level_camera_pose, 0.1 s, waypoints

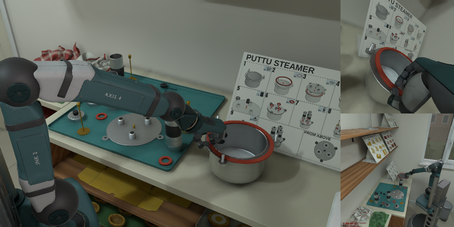R 110 669 826, 7 99 16, 96 -10 25, 0, tips 19 34 107, 19 55 108, 7 44 66. Base. Camera 781, -1 56 83, 100 2 0
R527667457507599516596490525000t500500500i500500500m500500500 B500500500

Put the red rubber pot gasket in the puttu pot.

R528667457507599516597489524000t501504498i501496497m500500499 B501500500
